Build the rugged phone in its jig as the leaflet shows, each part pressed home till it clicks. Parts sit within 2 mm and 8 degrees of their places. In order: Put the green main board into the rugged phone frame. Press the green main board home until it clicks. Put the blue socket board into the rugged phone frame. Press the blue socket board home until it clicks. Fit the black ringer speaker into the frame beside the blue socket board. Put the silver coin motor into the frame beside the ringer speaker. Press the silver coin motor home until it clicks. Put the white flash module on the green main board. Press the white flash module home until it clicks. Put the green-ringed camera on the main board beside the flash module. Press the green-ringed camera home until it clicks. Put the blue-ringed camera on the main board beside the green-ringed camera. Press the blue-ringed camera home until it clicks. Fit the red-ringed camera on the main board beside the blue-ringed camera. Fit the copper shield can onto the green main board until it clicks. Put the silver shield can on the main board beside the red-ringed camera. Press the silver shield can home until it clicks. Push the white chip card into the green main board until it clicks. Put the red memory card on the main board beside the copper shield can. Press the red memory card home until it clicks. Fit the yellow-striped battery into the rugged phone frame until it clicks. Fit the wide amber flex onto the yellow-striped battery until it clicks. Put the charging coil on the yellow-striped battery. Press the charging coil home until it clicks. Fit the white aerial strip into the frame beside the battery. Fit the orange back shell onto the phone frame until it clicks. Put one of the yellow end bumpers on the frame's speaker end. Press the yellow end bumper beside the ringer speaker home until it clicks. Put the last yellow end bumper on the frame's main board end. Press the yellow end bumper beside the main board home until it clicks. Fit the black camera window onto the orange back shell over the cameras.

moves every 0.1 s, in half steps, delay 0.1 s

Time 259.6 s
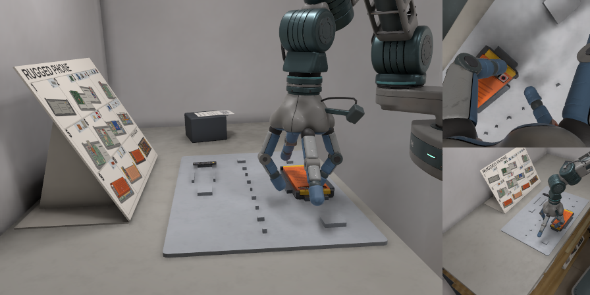C514 R535564423495600500400495496045t500468657i624500638m500532657r376500638e581461467

R499512501
R499514501
R499516501
Rt500498502
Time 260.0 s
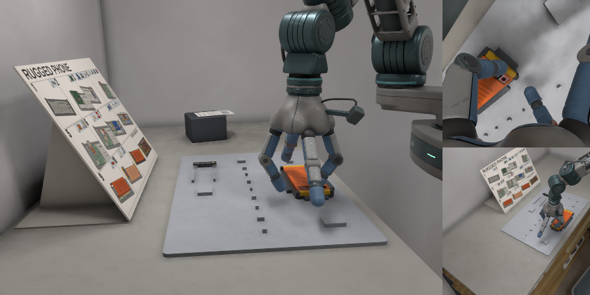C514 R535564423495600500400495496044t500469656i624500638m500532657r376500638e581462467

Rt500497502
hold
Rt500496503
hold
hold
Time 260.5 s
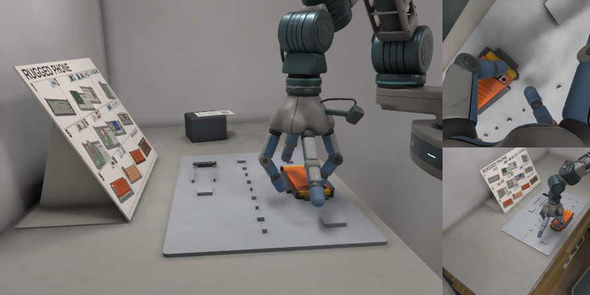C514 R535564423496600500400496496043t500470657i624500638m500532657r376500638e580462467

R497502500t500499500m500497499
R499492501t500503499i498500502m500492497r502500501
R500488500t500508497i494500505m500487496r506500505
R499484501i493500506m500489496r507500506
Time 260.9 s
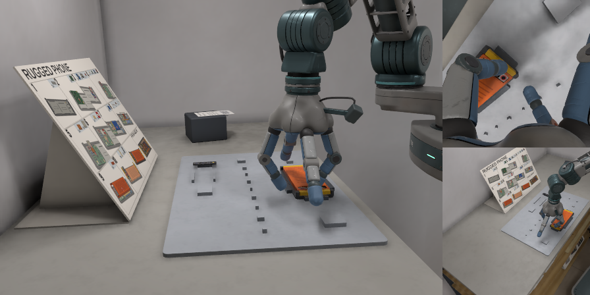C514 R535563423495600500400495496038t500471657i623500639m500527656r377500639e581461467

R489484512t500505498i493500506m500492497r507500505
R476484530500500500500t500495502i505500496m500509503r495500496
R457482558499500499500
R437482580500500497500m500510504
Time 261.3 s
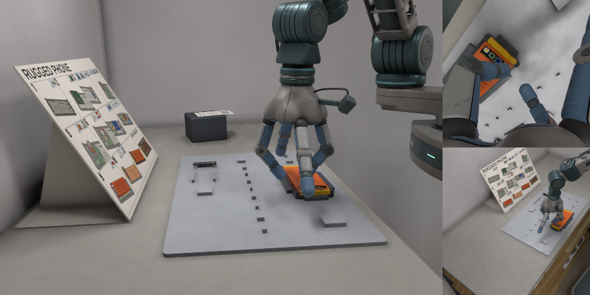C514 R531560427495600500400495496031t500474656i620500642m500523655r381500642e581460470

R429486592t500498501
R428490594500500497500
R426494595
R425498597501502499500e465524536
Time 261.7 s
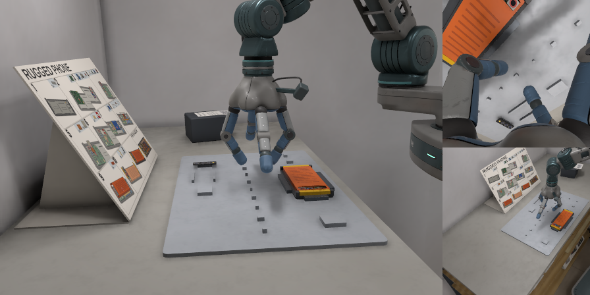C514 R516557447497600499400497496041t500470657i624500638m500530657r376500638e576461478

R426502595501500499500
R426502595501500499500
R426506592501500499500
R432512586501502499500
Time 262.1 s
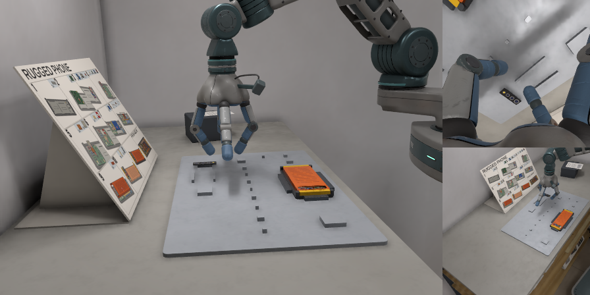C514 R500557468499600500400499496041t500470657i624500638m500530657r376500638e567466486

R449516567
R467514543500500500500
R484508518
hold
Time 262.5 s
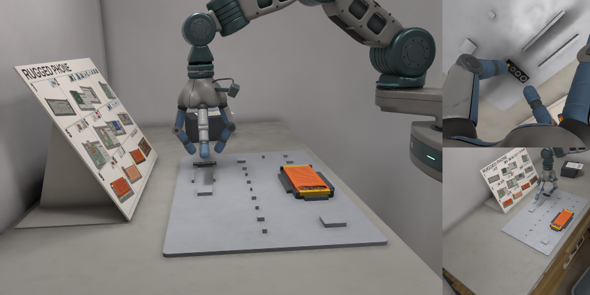C514 R491560480500600500400500497041t500470657i624500638m500530657r376500638e559472491

hold
hold
R501516501500502500500
R503528500
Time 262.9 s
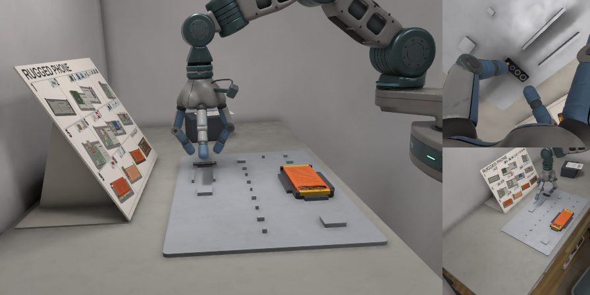C514 R491560480500600500400500497041t500470657i624500638m500530657r376500638e558472491

R503528500
R500518500
R500510500
R500506500
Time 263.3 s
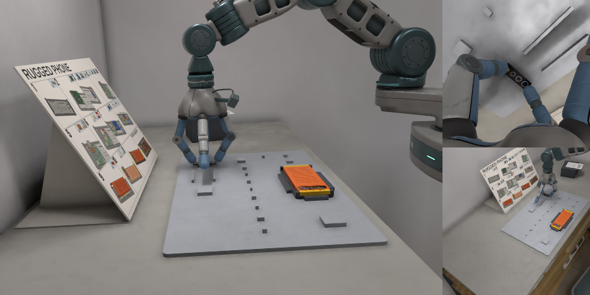C514 R491566481500600500400500497041t500470657i624500638m500530657r376500638e557474491

hold
hold
Rt500502499m500497499
Rt500503499i497500502m500495498r503500503
Ri496500504r505500504
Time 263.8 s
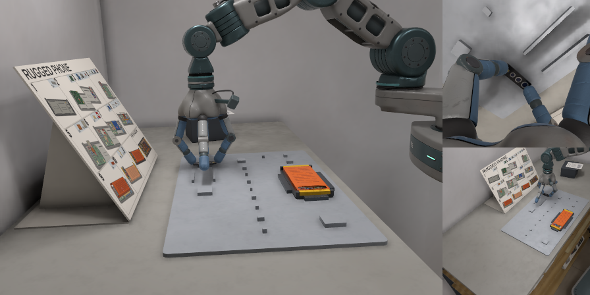C514 R491566480500600500400500497039t500471657i624500638m500529657r376500638e557474491

Ri494500505m500497499r505500505
Ri493500505r505500504
Ri495500504r506500504
Ri494500504r504500503
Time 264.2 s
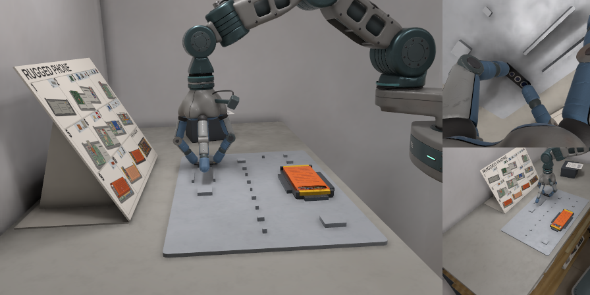C514 R491566481500600500400500497035t500472657i617500644m500526656r382500643e557474491

R500498500i496500503r505500503
R500492500r504500503
R500486500
R500480500i499500501
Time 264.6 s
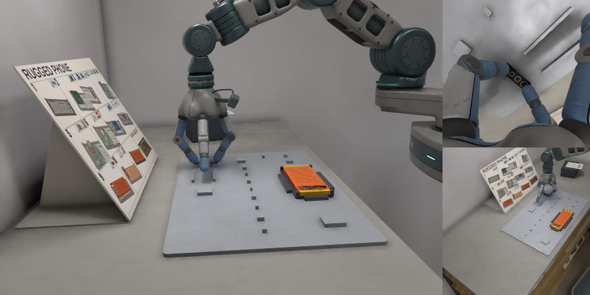C514 R491565480500600500400500497035t500472657i612500647m500526656r388500647e557474491

R507478493
R519480482
R540482461
R561482437e547472483
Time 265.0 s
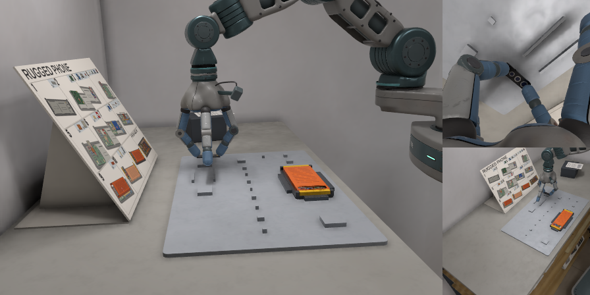C514 R494561478500600500400500497035t500472657i612500648m500526656r389500648e559471490

R577484419
R584488414
R585494413
R585498413
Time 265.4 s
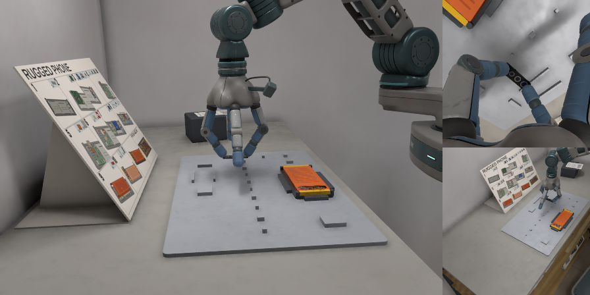C514 R510558461499600500400499497035t500472657i612500648m500526656r389500648e570464486

R585500413
R587502411
R585506413
R583512416
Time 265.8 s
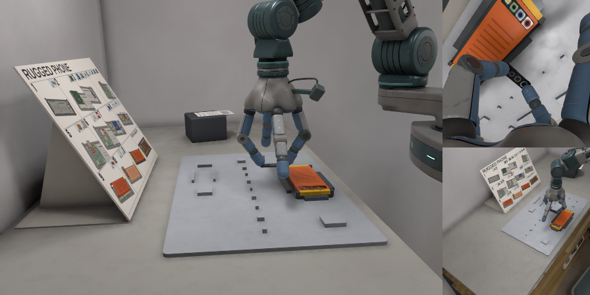C514 R529558442499600500400500497035t500472657i612500648m500526656r389500648e580459479

R569514431
R548516452e513504479
R527512473e506508487
R511506488500500500500e504508493
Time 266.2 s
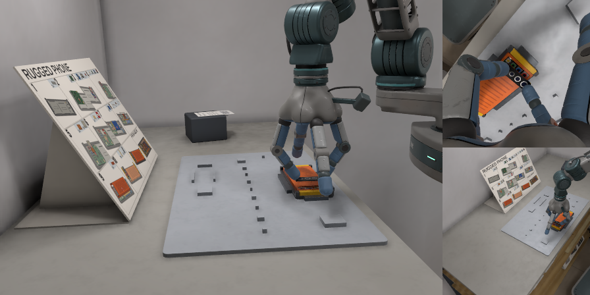C514 R542562428500600500400500497035t500472657i612500648m500526656r389500648e584458473

Re501500499
hold
hold
hold
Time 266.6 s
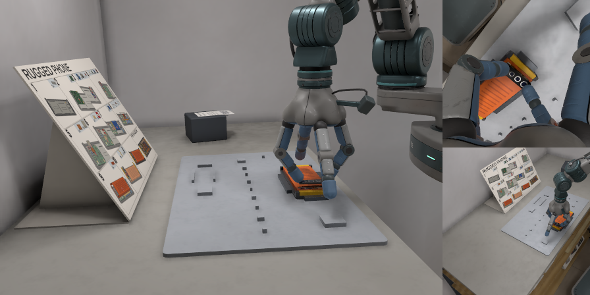C514 R542562428500600500400500498035t500472657i612500648m500526656r389500648e585458472

R499502499
R497508500499498499500
R497510500
R499510501
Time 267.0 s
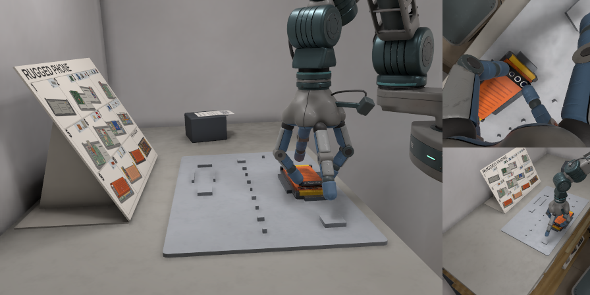C514 R542563428500600500400500497035t500472657i612500648m500526656r389500648e585459472

R500510500
R500510500
R500510500
R500512500
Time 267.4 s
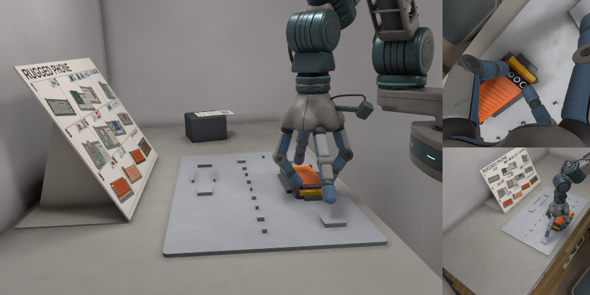C514 R542564428500600499400500497035t500472657i612500648m500526656r389500648e584459471

R501514501
R500516500
hold
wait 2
R500504500t500498501i501500499m500501501r499500499
